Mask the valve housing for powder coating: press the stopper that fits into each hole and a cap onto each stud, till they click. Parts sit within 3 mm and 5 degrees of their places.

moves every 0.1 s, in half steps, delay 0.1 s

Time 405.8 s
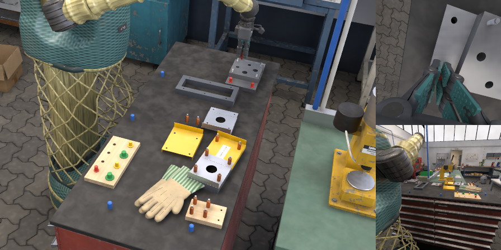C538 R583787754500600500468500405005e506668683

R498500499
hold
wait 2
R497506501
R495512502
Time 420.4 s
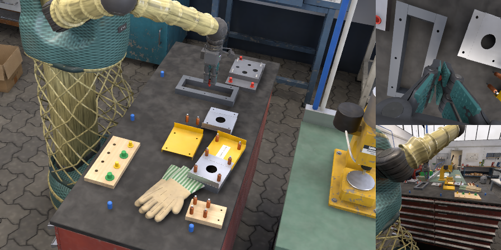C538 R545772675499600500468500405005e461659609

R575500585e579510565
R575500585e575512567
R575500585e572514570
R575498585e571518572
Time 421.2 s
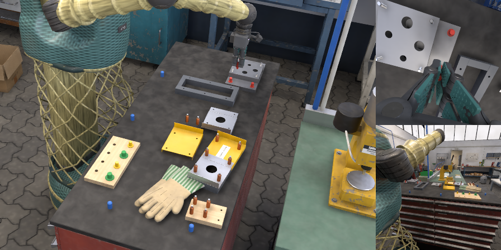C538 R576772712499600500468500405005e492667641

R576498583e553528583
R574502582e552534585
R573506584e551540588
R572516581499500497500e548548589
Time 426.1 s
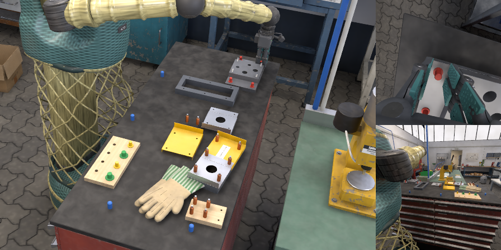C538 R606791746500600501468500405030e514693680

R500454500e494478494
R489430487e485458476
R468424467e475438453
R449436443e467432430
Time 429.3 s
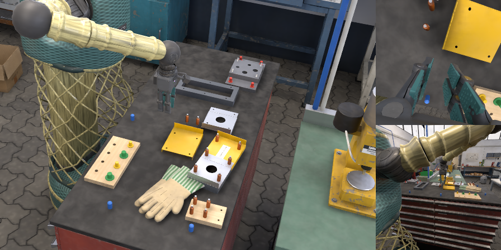C538 R495773622501600501468501405030e392669578

R425502415e386554489
R424504417e390562494
R426510418e397572497
R434524424
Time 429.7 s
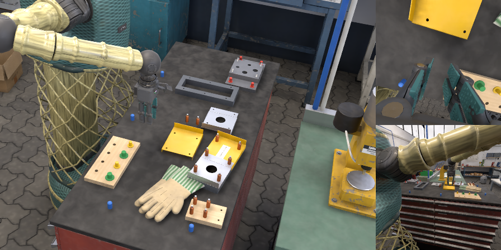C538 R477774601501600501469501405030e360686576

R447538438
R465542459
R484536480
R494524494499500502500
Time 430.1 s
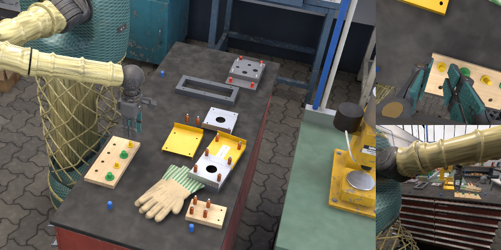C538 R467782589501600500468501405030e350696576

hold
R500502500
hold
hold
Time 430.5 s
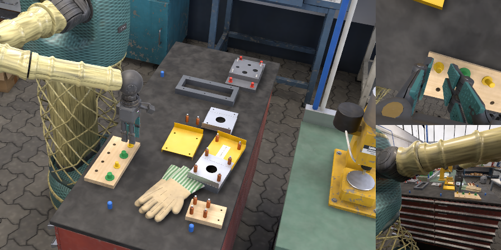C538 R466784589500600500468500405030e350696576

hold
hold
R501498503
hold
R501500503
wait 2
R500514500
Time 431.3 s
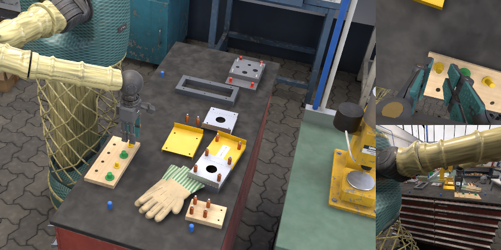C538 R467784589500600500468500405030e351696576

R498528499
R498532499
R500528500
R499518502
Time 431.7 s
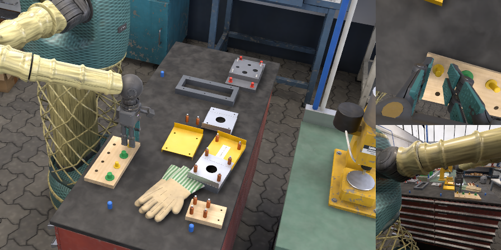C538 R466790589500600500468500405030e352696575

hold
R501498503
hold
R502498501500500500470
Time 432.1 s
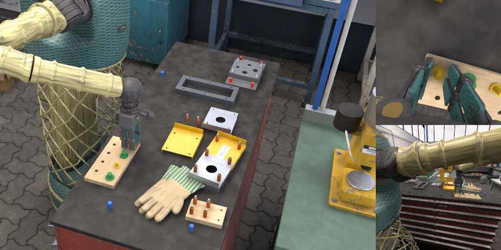C538 R466791589500600500468500405030e352696575

hold
hold
R499500502
R499494502e500508500
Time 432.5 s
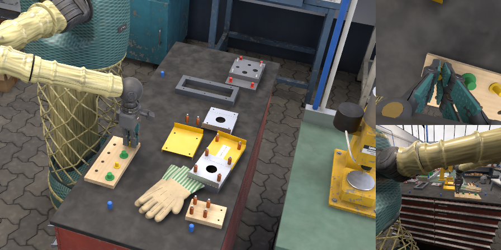C538 R466791589500600500468500405005e352696575

R501470503e492502502
R504442505e493494505
R517424523e507472504
R535424546e538448502
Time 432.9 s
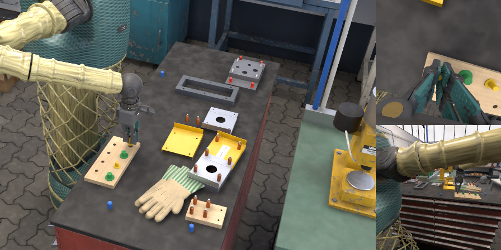C538 R467783590501600500468501405005e351694576

R551442566e565430501
R562464579e583426501
R567480583e600432503
R568492586e605438506
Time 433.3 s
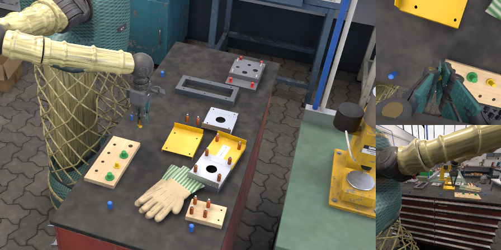C538 R478772604500600500468500405005e369679576

R566498585e607442512
R569500584501500498500e608452514
R568498586e609460517
R568500586e609462522
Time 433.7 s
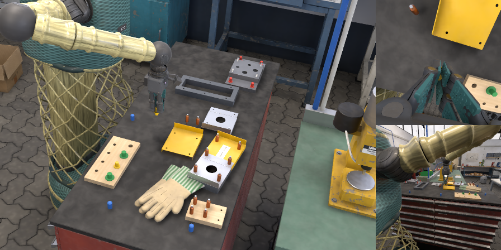C538 R491772620500600500468500405005e387669578

R568500586e608466526
R568500586e607472532
R568500586e606476536
R569500584e604480539
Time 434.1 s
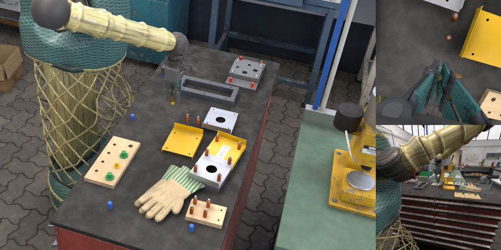C538 R507772641499600500468500405005e417660586

R569498584e602482543
R568500586e600486546
R569500584e596490549
R569500584e594494552
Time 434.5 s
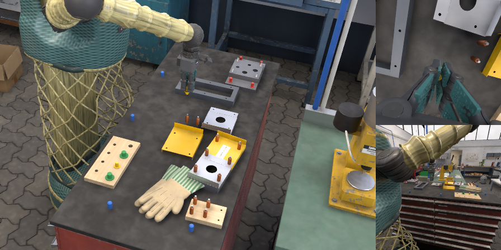C538 R521772659499600500469500405005e439656597

R570500585e591496555
R570500585e587500558
R569500584e583502560
R569498584499500497500e581506561
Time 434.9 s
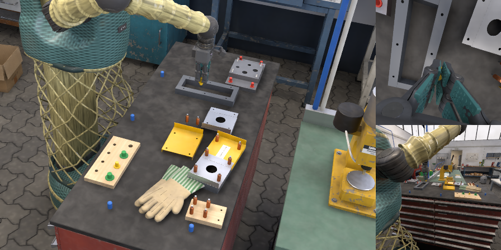C538 R536772678499600500468500405005e459656610

R568500586e577508564
R568500586e573508566
R567500583e571510567
R567498583e568514568
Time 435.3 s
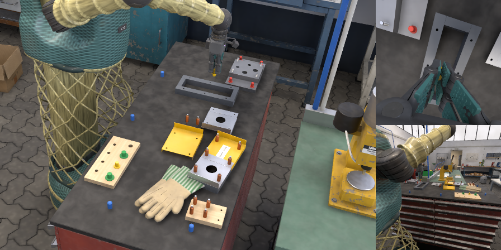C538 R548772694500600500469500405004e471657621

R567500583e564518571
R569502584e562520571
R567508583e561524573
R566514580e558528574
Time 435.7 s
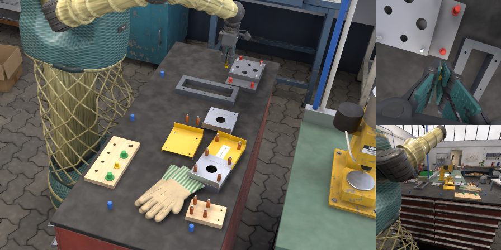C538 R564772715499600500468500405004e489662640

R555526570e551534566
R543532555e541534551
R526532532e527528530
R512528511
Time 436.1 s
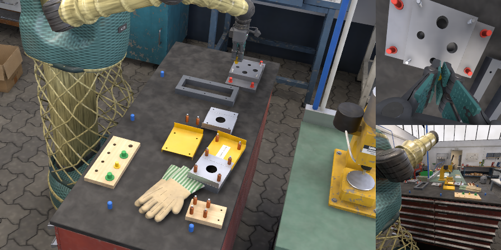C538 R574777728499600500468500405004e497668651

R504516502
R500506500
hold
hold
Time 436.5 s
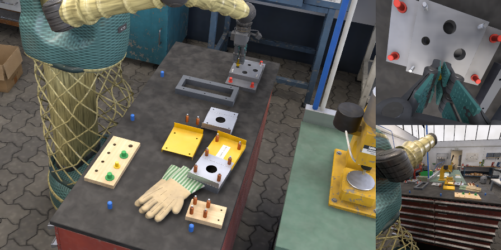C538 R576781730500600500468500405004e499670653

hold
hold
R499500497
hold
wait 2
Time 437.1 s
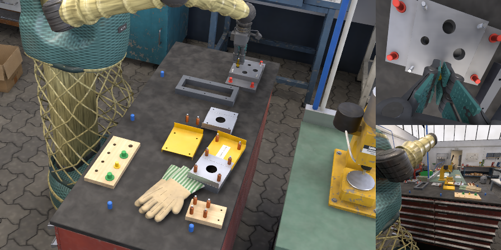C538 R576781729500600500468500405004e499670652

R500502500
R500506500
R500514500
R500520500
R500524500
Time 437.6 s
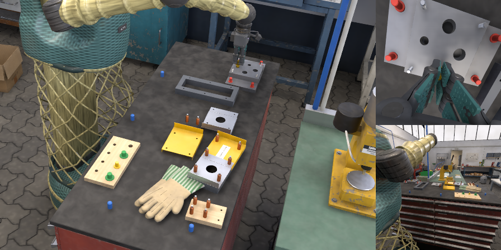C538 R576783729500600500468500405004e500672653

R500526500
R500528500e507518499
R499534497e510522498
R499536497
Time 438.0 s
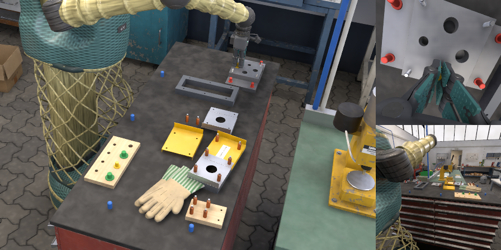C538 R576785730501600500468501405004e501673653

R499534497
R499516497
R499500497
R498496499
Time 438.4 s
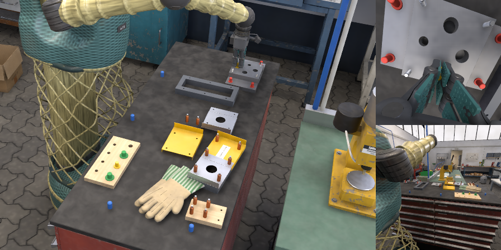C538 R576785729500600501468501405004e500672653

hold
hold
R498496499499500502524
hold
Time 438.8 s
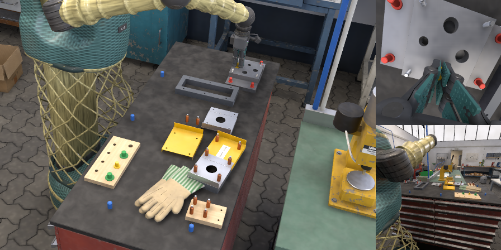C538 R576785730500600501468501405004e500672653

R499496497
hold
hold
hold
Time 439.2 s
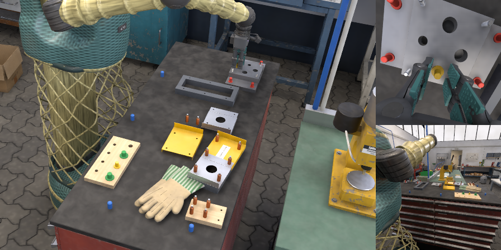C538 R576785729500600500468500405030e500672653

R498486499e494494494
R493460492e483480484
R477450470e469466465
R452464441e454462442
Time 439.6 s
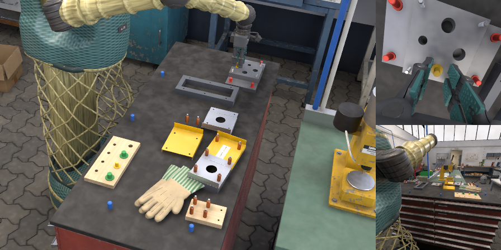C538 R575779728500600500468500405030e497668649

R435484418500500500500e444468423
R432494410e439474418
R432498410e438478421
R433500412e436480425
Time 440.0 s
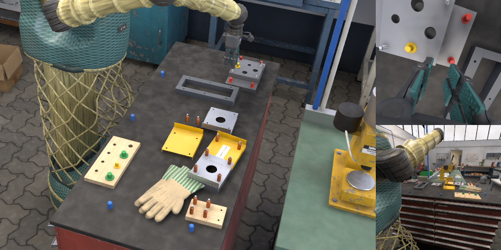C538 R562776710501600500468501405030e484662633

R433500412e433484426
R434500411e429484428
R432500410e427490429
R432500411e424492430
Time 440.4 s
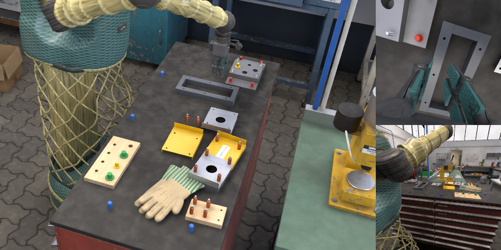C538 R549776693501600500468501405030e473659621

R433500412e422494434
R433500412e418498436
R433502412e415500439
R434500411e411504441
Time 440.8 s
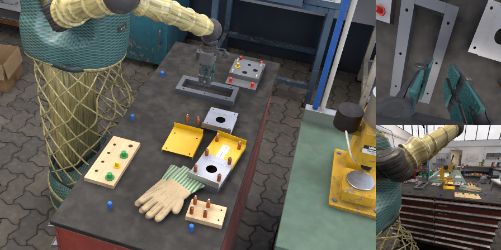C538 R533776672501600500468501405030e450658602

R433500412e407506444
R432500411e405508449
R433500412e403510453
R433500412e400514454
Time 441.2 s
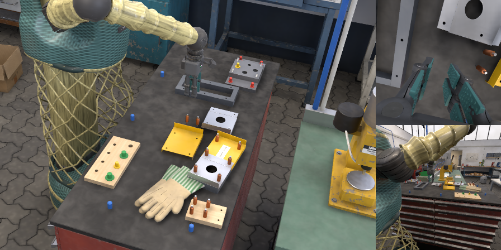C538 R519776652501600500468501405030e429660590

R434500411e398518457
R434500411501500503500e395522462
R434500411e393526466
R433500412e393530470
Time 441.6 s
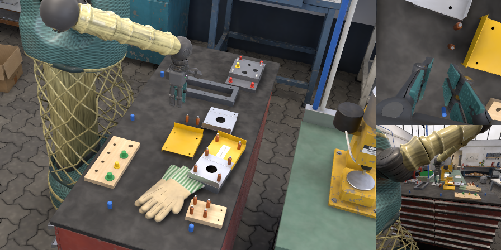C538 R506776635501600501468501405030e411663583

R433500412e395534476
R433500412e392538481
R434498411e395544485
R436498412e393544488
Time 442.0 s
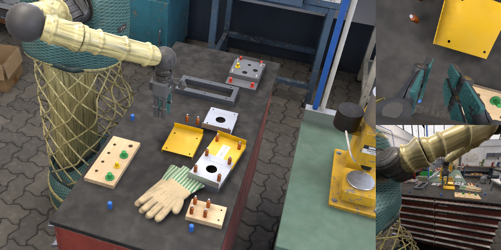C538 R490776613501600501468501405030e381674577

R434500411e397550493
R434502411e400558497
R434502411e402564500
R434506411e410568504
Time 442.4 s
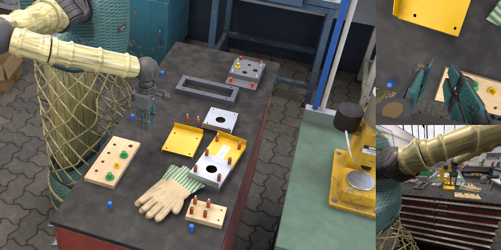C538 R476776594501600501468501405030e358687576

R439512418e422568506
R450520428
R462526448
R480526469
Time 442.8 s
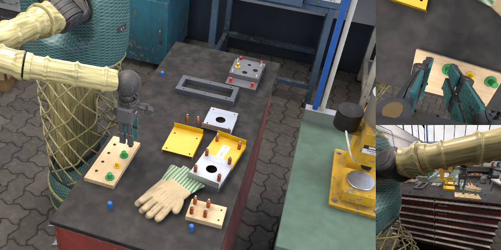C538 R463780577501600501468501405030e344701577

R490518488
R499506497
hold
hold
